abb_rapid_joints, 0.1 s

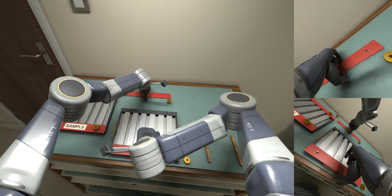R joints 12 72 -99 122 35 -107 112, 352 -11 934, 0 2 -100, 99 -13 0, 33, tips 15 13 109, 15 80 110, 6 43 74, -10 40 66, -22 39 59. L joints -11 83 -118 30 85 -40 44, 694 -53 869, -1 0 -100, -98 18 1, 22, tips 17 -21 107, 17 -71 108, 6 -44 66, -10 -40 59, -21 -40 53. Torso joints 593. Base. Camera 115 -6 1455, 69 -5 -72, -8 -100 0
T_ROB_R: MoveAbsJ [12.0,72.0,-98.9,121.6,35.4,-107.3,112.1], vmax, fine, tool0;
T_ROB_R: g_MoveTo 33.4;
T_ROB_R: Set_thumb [15.1,13.3,109.2];
T_ROB_R: Set_index [15.3,80.0,110.0];
T_ROB_R: Set_middle [6.3,43.2,74.1];
T_ROB_R: Set_ring [-9.9,40.0,65.8];
T_ROB_R: Set_little [-21.6,39.2,59.0];
T_ROB_L: MoveAbsJ [-10.6,83.3,-118.3,30.5,85.0,-40.0,44.4], vmax, fine, tool0;
T_ROB_L: g_MoveTo 21.5;
T_ROB_L: Set_thumb [16.9,-21.0,106.9];
T_ROB_L: Set_index [16.8,-71.0,108.0];
T_ROB_L: Set_middle [6.1,-44.0,65.8];
T_ROB_L: Set_ring [-9.9,-40.4,58.9];
T_ROB_L: Set_little [-21.2,-39.6,52.9];
Set_torso [592.9];
Set_base [0.0,0.0,0.0];

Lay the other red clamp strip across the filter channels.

T_ROB_R: MoveAbsJ [19.7,75.8,-97.8,128.1,37.4,-100.8,101.6], vmax, fine, tool0;
T_ROB_R: g_MoveTo 34.1;
T_ROB_R: Set_thumb [15.2,12.7,109.2];
T_ROB_R: Set_index [14.6,80.5,110.6];
T_ROB_R: Set_middle [6.3,43.2,74.2];
T_ROB_R: Set_ring [-9.9,39.9,65.5];
T_ROB_R: Set_little [-21.4,39.2,59.1];
T_ROB_L: MoveAbsJ [-10.2,84.3,-118.4,31.8,84.8,-40.6,45.1], vmax, fine, tool0;
T_ROB_L: g_MoveTo 6.7;
T_ROB_L: Set_thumb [17.5,-28.9,104.6];
T_ROB_L: Set_index [18.0,-63.2,105.6];
T_ROB_L: Set_middle [6.1,-44.0,62.8];
T_ROB_L: Set_ring [-9.6,-41.3,57.6];
T_ROB_L: Set_little [-20.9,-40.3,52.3];
Set_base [0.0,-0.1,0.0];
